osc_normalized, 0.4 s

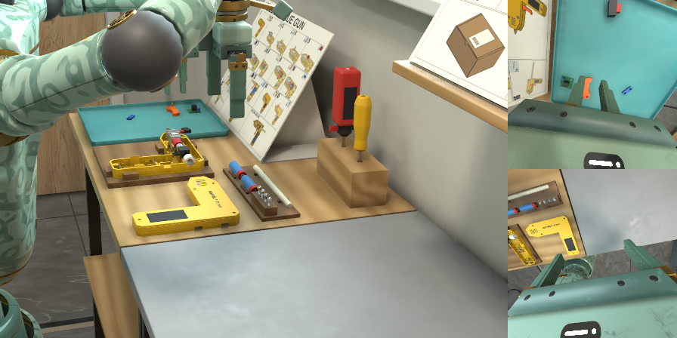R 440 -262 261, 0 1 -100, 0 -100 -1, 110. L 528 444 76, 0 -11 -99, -100 -2 0, 27. Base. Camera 95 -1418 616, 30 88 -36, 95 -32 2

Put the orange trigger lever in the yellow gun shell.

[0.000, 0.000, 0.000, 0.000, 0.000, 0.000, -1.00, 0.023, 0.169, -0.202, 0.139, 0.005, 0.001, 0.51, 0.000, 0.000, 0.000]
